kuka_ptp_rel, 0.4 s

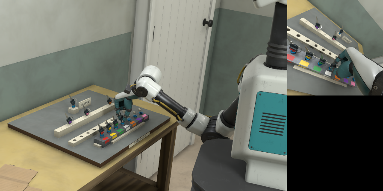R joints 18 24 106 9 -88 25, 507 -380 78, 0 0 -100, 93 -38 0, 0, tips 15 38 124, 17 57 125, 7 45 62, -10 44 56, -22 42 51. Torso joints 341. Base. Camera 79 1023 773, 23 -90 -38, -96 -28 9

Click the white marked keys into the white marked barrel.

PTP_REL {A1 0.50, A2 0.20, A3 0.59, A4 0.22, A5 -1.06, A6 0.01}
SET_thumb({thumb_x -0.2, thumb_y -7.0, thumb_z 3.5})
SET_index({index_x -1.3, index_y 7.2, index_z 3.9})
